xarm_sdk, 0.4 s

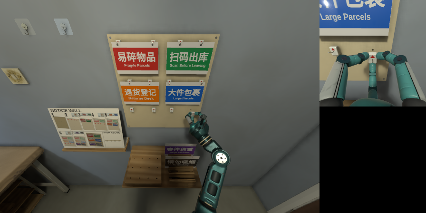R 262 564 355, 7 100 4, 87 -5 -50, 21, tips 0 -19 151, 16 9 151, -17 10 151. Base. Head 86 33. Camera 36 89 734, 6 84 -54, 100 -7 0
arm.set_servo_cartesian([262.3, 563.7, 354.7, -86.0, -60.0, -7.8])
arm.set_gripper_position(121)
arm.move_thumb(0.0, -18.9, 151.1)
arm.move_index(15.7, 9.1, 151.1)
arm.move_middle(-16.7, 9.6, 150.9)
base.move(0.0, 0.0, 0.0)
head.move(86.0, 33.0)

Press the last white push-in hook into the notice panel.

arm.set_servo_cartesian([263.7, 586.2, 358.2, -86.0, -60.0, -7.7])
arm.set_gripper_position(35)
arm.move_thumb(0.0, 2.1, 139.6)
arm.move_index(-8.3, -7.9, 133.6)
arm.move_middle(6.8, -6.9, 135.4)
